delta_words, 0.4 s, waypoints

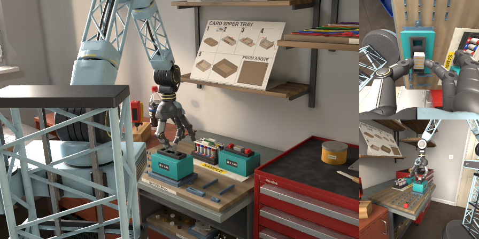R -60 603 1584, 1 100 0, 72 0 70, 22, tips 0 -24 175, 30 95 176, 0 21 178, -30 97 176. Base. Camera 1633, -1 31 95, 100 4 0

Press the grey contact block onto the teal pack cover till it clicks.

R right 2 down 2 near 6 ccw 2 close 15t500517493i500500500m500472488r500500500 B500500500
